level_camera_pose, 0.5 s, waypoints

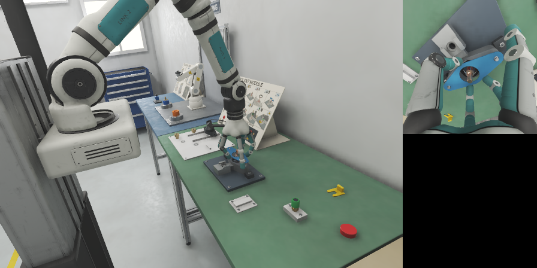R 92 449 814, 0 100 0, 93 0 36, 57, tips 0 -36 147, 94 -30 143, 22 29 146, -21 29 146, -94 -30 143. Base. Camera 515, -4 40 92, 99 11 0
R523612453500600500593500536057t500500500i500500500m500500500r500500500l500500500 B500500500

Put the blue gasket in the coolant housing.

R523615453500600500593500536042t500506498m498496499r501495499l501499500
